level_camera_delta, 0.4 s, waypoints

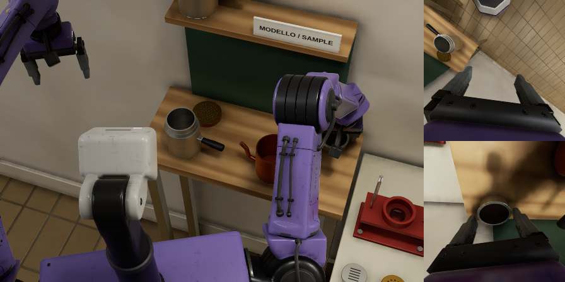R 248 1236 893, 2 95 31, -100 0 8, 79. L -364 950 864, 0 100 0, -99 0 -13, 94. Base. Camera 1277, -4 81 58, 100 5 0

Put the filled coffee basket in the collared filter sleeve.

R500498500500500500489 L500499500 B500500500
